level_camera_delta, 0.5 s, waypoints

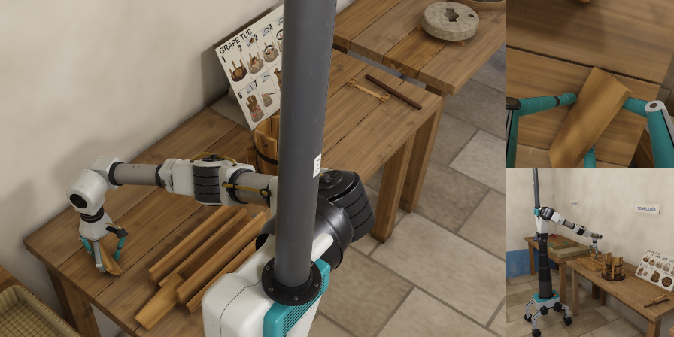R -407 1450 1074, 0 100 0, -83 0 -56, 26, tips 0 -29 197, 12 7 194, -13 8 194. Base. Camera 1459, 0 71 70, 100 0 0

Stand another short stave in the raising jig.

R500499500499500500474t500519498i485491498m515491498 B500501500
